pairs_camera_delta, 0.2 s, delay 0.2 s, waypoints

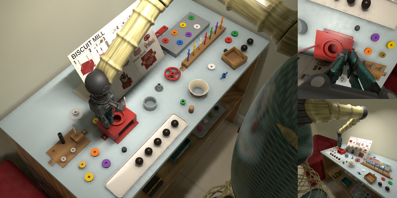R -165 79 1337, 1 57 82, -65 63 -43, 11. Base. Camera 2062, 0 -56 -83

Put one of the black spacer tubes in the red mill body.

position x=+1 y=+0 z=+1 rotation rx=+0.3 ry=-0.2 rz=+0.2 grip=-10 | base forward=+0 left=+0 turn_left=+0.0
